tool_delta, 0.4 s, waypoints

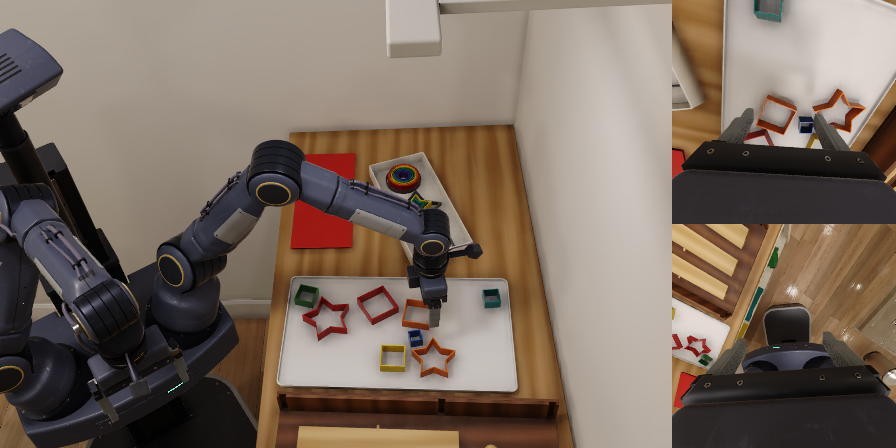R -377 1048 606, 0 100 0, -85 0 -53, 110. L 97 1287 930, 0 100 1, 9 1 -100, 86. Base. Camera 1358, -6 74 67, 100 8 0

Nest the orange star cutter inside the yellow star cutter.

R500500500500500500500 L492590513499500517500 B500500500
